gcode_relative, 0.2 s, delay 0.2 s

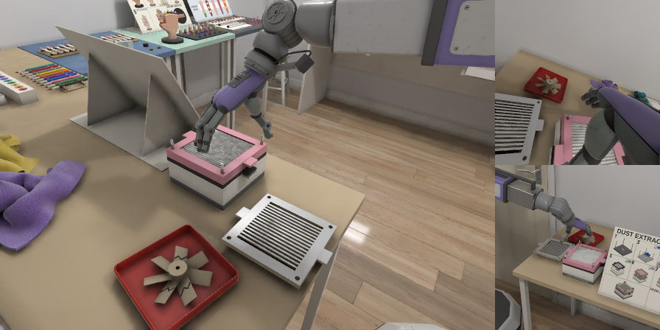R 657 91 909, -12 6 -99, 53 85 -2, 93, tips 15 -22 116, 22 115 111, 4 117 116, -13 117 112, -28 112 90. Base. Camera 391 517 1216, 40 -71 -58, -85 -52 5

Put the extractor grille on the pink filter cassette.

G91 G1 X-3.9 Y-0.3 Z-0.5 A-0.3 B-0.6 C-21.2 S93.1
